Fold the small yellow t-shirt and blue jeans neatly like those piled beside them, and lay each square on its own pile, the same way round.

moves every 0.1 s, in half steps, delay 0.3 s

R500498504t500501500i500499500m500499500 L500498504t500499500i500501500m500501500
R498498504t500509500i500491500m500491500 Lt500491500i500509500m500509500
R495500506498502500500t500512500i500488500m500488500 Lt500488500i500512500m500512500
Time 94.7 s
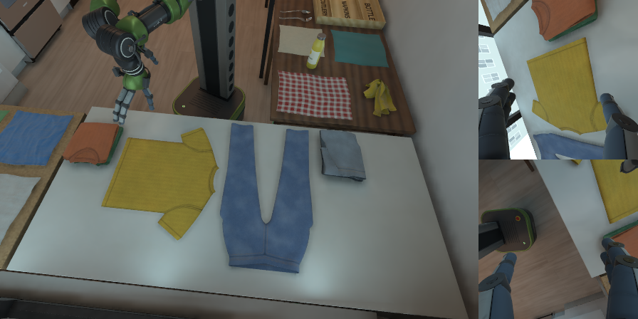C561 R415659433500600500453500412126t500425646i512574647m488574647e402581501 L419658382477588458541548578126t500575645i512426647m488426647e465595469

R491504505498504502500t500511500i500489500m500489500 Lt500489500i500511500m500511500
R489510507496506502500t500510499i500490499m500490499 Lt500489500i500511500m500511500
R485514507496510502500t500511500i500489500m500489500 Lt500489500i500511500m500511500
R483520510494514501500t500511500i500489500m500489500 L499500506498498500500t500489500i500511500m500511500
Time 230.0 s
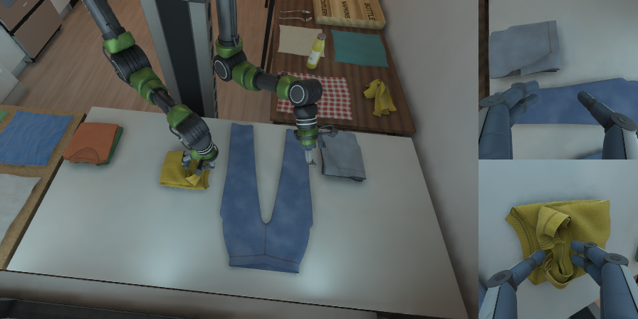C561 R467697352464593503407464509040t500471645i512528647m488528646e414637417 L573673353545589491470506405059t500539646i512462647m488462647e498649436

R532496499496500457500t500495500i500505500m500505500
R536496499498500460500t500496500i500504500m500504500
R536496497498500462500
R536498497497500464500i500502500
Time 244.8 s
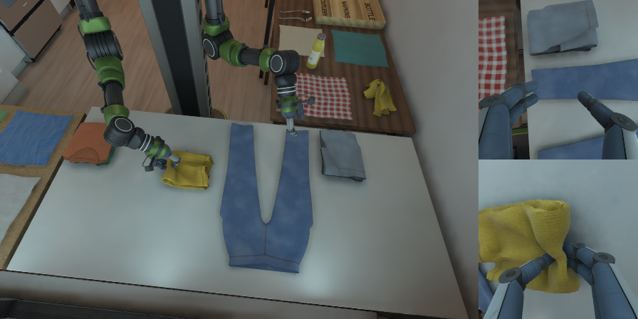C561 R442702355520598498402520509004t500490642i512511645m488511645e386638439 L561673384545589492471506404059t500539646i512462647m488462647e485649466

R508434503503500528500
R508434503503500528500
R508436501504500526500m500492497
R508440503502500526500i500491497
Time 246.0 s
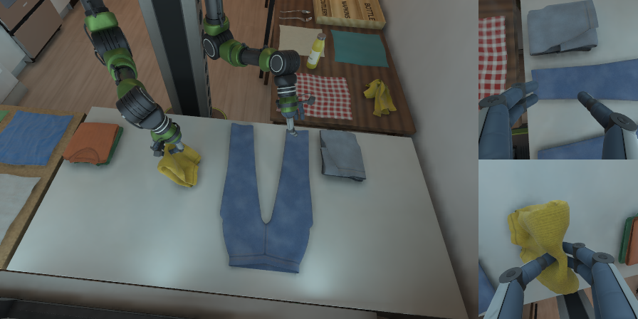C561 R446676355480598502402480509003t500490642i512511645m488511645e399630431 L562673384545589492471506404059t500539646i512462647m488462647e485649466

hold
R498494502 L498492502
R498480502e500480498 L498480502e502482498
R498462502e500462498 L498462502e502464498
R498444502e502446498 L500444502e502448498
R498434502e502442496 L500432502e504444496
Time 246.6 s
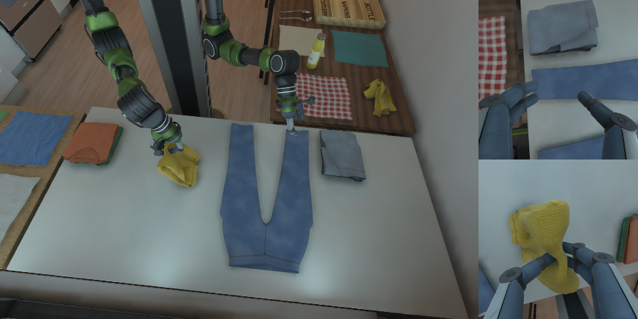C561 R446675355479598502403479509003t500490642i512511645m488511645e399630431 L561673384545589492471506404059t500539646i512462647m488462647e485649466

R498434502e502442496 L498434502e504444496
R500438502e502444496 L498438502e502446498
R500444502e502446498 L498446502e500448498
R500450504e500448498 L498450502e500448500
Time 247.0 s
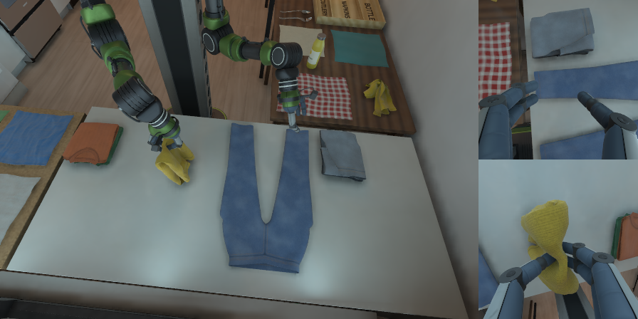C561 R446667355479598502403479509003t500490642i512511645m488511645e399623431 L561665384545589492471506404059t500539646i512462647m488462647e485642466

R498464504e500450500 L498462502e498450502
R498480504
L498492504
hold
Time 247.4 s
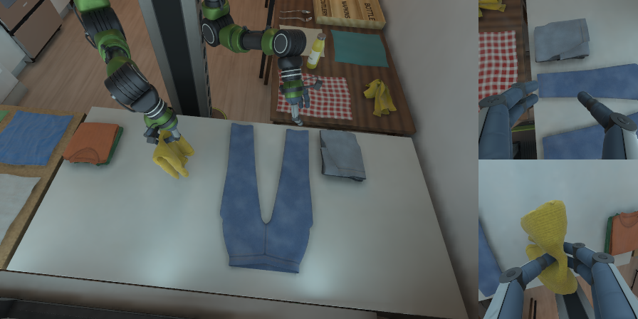C561 R446657355479598502403479509003t500490642i512511645m488511645e399614430 L561655384545589492471506404059t500539646i512462647m488462647e486633466

hold
hold
hold
hold
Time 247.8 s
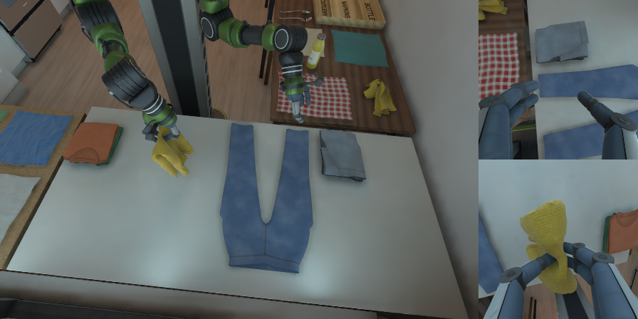C561 R446655355479598502403479509003t500490642i512511645m488511645e399610431 L561653384545589492471506404059t500539646i512462647m488462647e485628466

hold
hold
R498498502
hold
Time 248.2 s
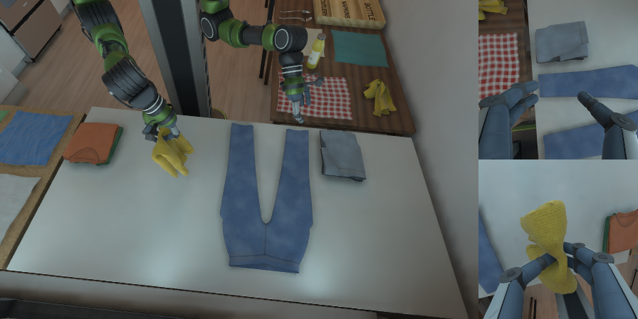C561 R446655355479598502403479509003t500490642i512511645m488511645e399610431 L561653384545589492471506404059t500539646i512462647m488462647e485629466

hold
hold
hold
hold
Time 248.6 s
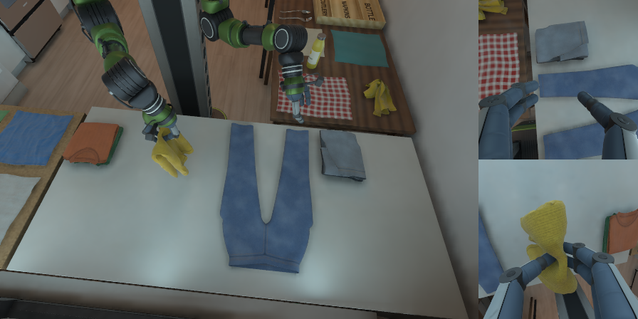C561 R446655355479598502403479509003t500490642i512511645m488511645e399610431 L561653384545589492471506404059t500539646i512462647m488462647e485628466

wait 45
R496498502
R494498503498498502500
R489498505498496502500
R485498507498492504500
R479498508495490506500
R473500508495488506500
R469500509493486507500
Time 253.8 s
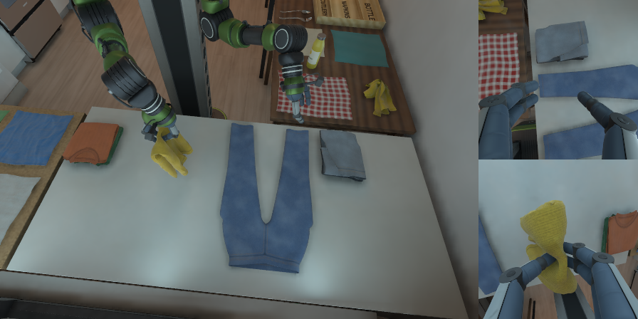C561 R445655355479598501403479508003t500490642i512511645m488511645e399610431 L561653384545589492471506404059t500539646i512462647m488462647e485628466

R465498509493484507500
R461498510493482509500
R457500512493480509500
R453500512491478511500
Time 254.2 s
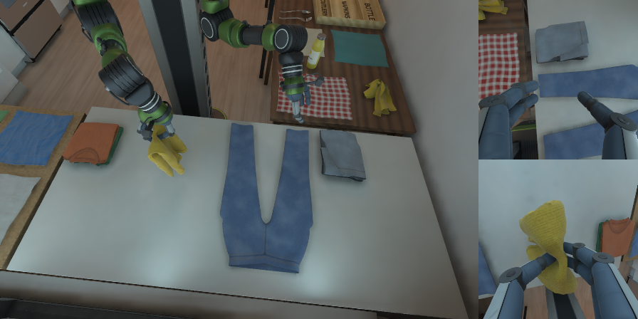C561 R441655356475597496403475502003t500490642i512511645m488511645e397612433 L561653384545589492471506404059t500539646i512462647m488462647e485628466

R451500513491476513500
R447498513489474513500
R444500515489472513500
R440500516489470515500
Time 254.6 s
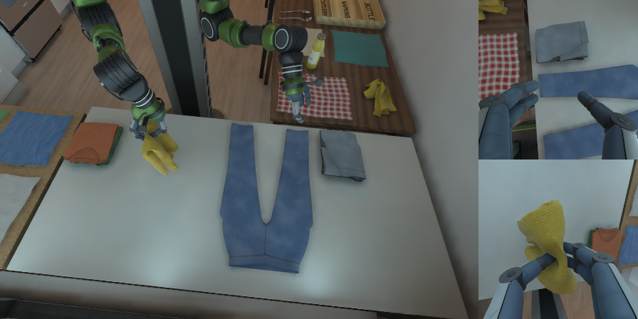C561 R433655357471595489405470491003t500490642i512511645m488511645e395615437 L561653384545589492471506404059t500539646i512462647m488462647e485628466

R438500516489470515500t500509496
R436500516489470515500
R436500518489470515500
R434500518486468517500
